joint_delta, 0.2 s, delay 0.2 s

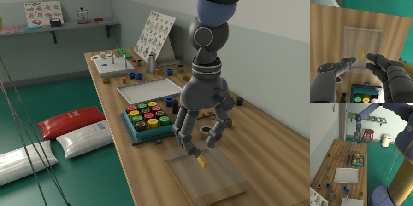R joints 86 87 -115 117 -63 -13 -48, 462 -597 99, 0 1 -100, -97 24 0, 26, tips 0 -25 176, 15 24 178, -15 23 178. Torso joints 886. Camera 92 -931 460, 52 73 -45, 80 -60 -4

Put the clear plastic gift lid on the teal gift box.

R497501501495501497517499t500500500i500500500m500501500
